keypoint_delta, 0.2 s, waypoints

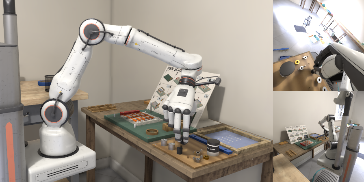R 188 381 1046, 0 100 0, -42 0 -91, 12, tips 21 48 176, 34 81 178, 9 81 177, -14 59 80, -31 59 73. Base. Camera 455, 1 20 98, 100 -3 0

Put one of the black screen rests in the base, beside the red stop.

R471488544494499490505499511t501509498i499496499m500497498r500502499l501500500 B500500500
